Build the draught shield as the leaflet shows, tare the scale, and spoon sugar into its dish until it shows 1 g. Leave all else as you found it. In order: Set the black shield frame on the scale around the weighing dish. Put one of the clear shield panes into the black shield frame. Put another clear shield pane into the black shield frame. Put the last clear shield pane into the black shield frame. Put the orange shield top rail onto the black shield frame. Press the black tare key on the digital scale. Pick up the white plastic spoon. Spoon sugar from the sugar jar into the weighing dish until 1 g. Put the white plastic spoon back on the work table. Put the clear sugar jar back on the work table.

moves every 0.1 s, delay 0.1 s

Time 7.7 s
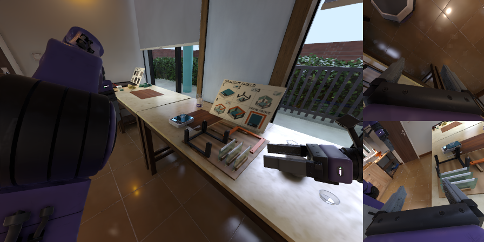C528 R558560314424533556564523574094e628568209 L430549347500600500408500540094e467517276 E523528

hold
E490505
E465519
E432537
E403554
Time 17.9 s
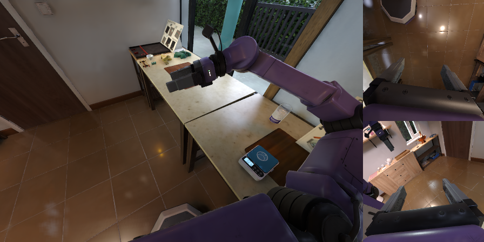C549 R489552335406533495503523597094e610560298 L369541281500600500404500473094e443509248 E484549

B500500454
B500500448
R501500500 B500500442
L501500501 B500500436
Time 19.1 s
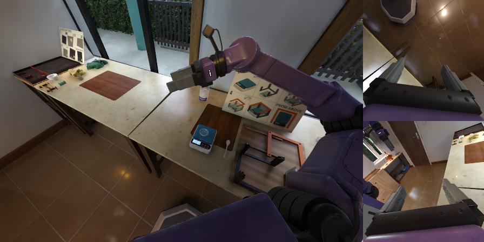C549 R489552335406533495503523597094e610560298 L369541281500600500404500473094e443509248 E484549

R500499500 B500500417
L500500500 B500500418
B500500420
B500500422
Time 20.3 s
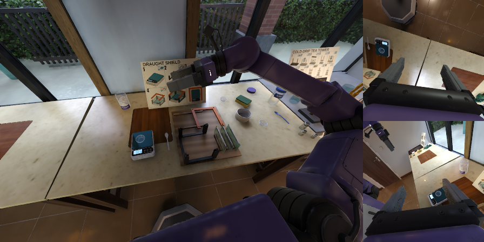C549 R489552335406533495503523597094e610560298 L369541281500600500404500473094e443509248 E484549

B500500473
B500500480
L499500499 B500500488
R498500500 B500500495
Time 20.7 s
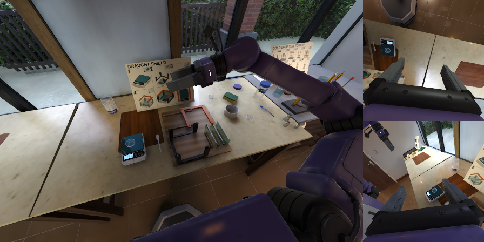C549 R489552335406533495503523597094e610560298 L369541281500600500404500473094e443509248 E484549

hold
hold
hold
L500500500
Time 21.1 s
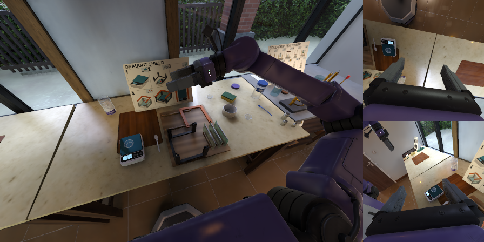C549 R489552335406533495503523597094e610560298 L369541281500600500404500473094e443509248 E484549

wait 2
R499506501502497498500 L500503501500497498500
R498513502504493497494 L500506503501493495500
R497523504506489494500 L500510506501487492500
R496531505508485492495 L500513508502483489500
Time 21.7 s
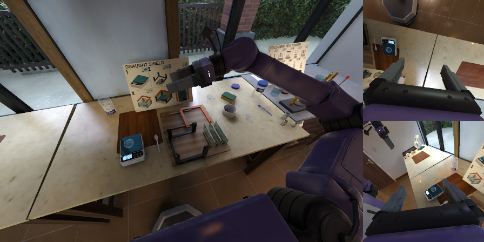C549 R489554336406535493500521598088e609560299 L369542281502600500405502470094e442509248 E484549

R495538506510481490500 L500516510502479487500
R495543507511478489495 L500517511503477485500
R495545508512477488500 L500518511503475484500
R496546509513477487495 L500518512503475484500e480501499
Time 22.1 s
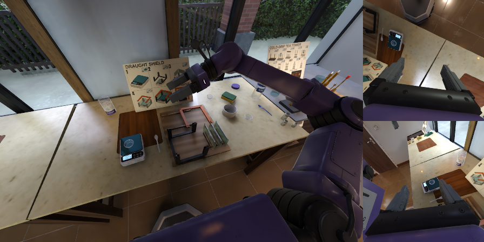C549 R487566337414546478481511598078e603560305 L369547284516599505416516449094e435508248 E484549

R496546509513477487500 L500518512503474484500e482502500
R497546509513477487494 L500518512503475484500e483502499
R497546509513477488500 L500518513503474484500e483501498
R497546510513476488495 L499518513503475484500e485501497
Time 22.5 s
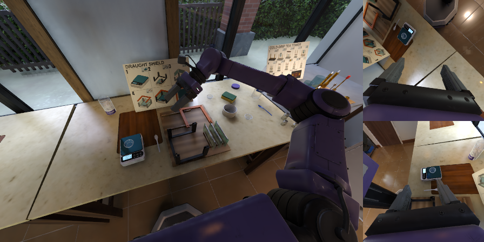C549 R486582341430562464456501590067e592559312 L369553288532594515440532427094e429509247 E484549

R497546511513476487500 L499518513503475484500e486501498
R497546511513477487495 L498517513503475484500e488501498
R497545511513477487500 L498517514503474484500e490501499
R498544511513478488497 L498517513503474484500e491502499
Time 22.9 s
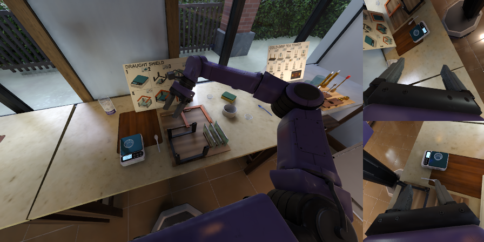C549 R485598344452577458432497573057e579558318 L369560293542586530472543414094e424509246 E484549

R498539511512480489500 L498517513503474484500e493502499
R499533510510483491500 L497517513503475484500e494502500
R499525508508487493500 L496517513503475484500e495501501
R500518505505491495500 L496517513503475484500e496501501
